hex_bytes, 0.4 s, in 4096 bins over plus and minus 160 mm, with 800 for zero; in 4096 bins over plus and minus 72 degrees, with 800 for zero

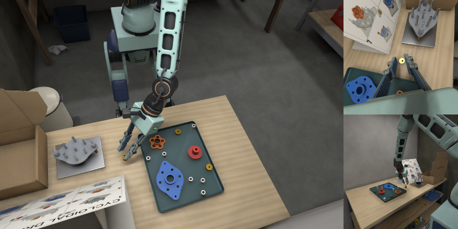R -104 742 333, -44 81 -37, -67 -2 74, 27. Base. Camera 806, 6 83 55, 100 -8 0

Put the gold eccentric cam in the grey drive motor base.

7F47D47EF70D83F969CDF800800800
